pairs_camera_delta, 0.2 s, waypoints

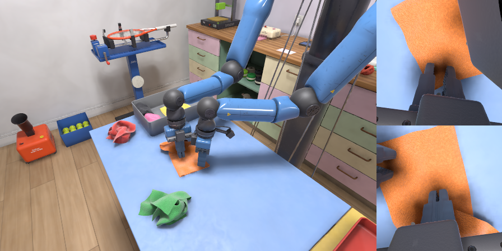R -29 112 817, 11 91 40, -95 21 -22, 2. L 52 136 782, -6 86 51, 19 -50 85, 16. Base. Camera 607, -3 -79 -62

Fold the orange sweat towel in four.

R: position x=+0 y=+3 z=+3 rotation rx=+0.1 ry=+0.1 rz=-0.1 grip=+2 | L: position x=+0 y=+3 z=+0 grip=-5 | base forward=+0 left=+0 turn_left=+0.0
